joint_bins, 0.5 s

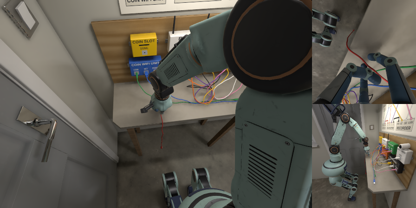R joints -19 17 120 -11 29 29, 387 134 800, 8 0 -100, 100 -2 8, 28, tips 0 28 103, 16 9 147, -17 9 147. Torso joints 159. Base. Head -8 57. Camera 50 201 1396, 54 -7 -84, -13 -99 0

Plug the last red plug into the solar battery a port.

127 131 134 124 119 133 50 128 128 128 128 128 128 128 128 128 128 128 128 128 128 128
